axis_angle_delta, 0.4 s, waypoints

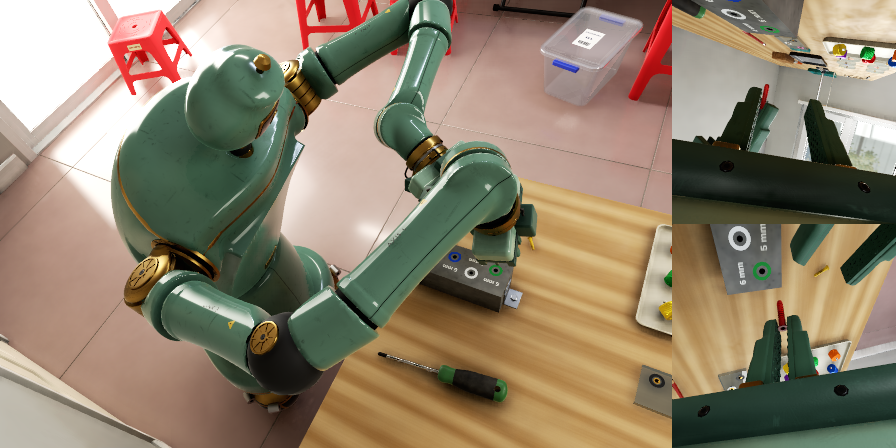R 690 -19 145, 22 27 -94, -12 96 25, 8. L 642 31 127, 81 -48 -35, 52 86 3, 41. Camera 712 -437 781, -37 48 -79, 91 37 -19

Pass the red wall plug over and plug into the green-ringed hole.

right position: -1.2 0.3 -2.8; rotation: -0.60 -0.80 0.06 14.3; gripper: 0.0
left position: -0.8 5.1 1.0; rotation: 0.20 0.98 -0.04 10.4; gripper: 7.0
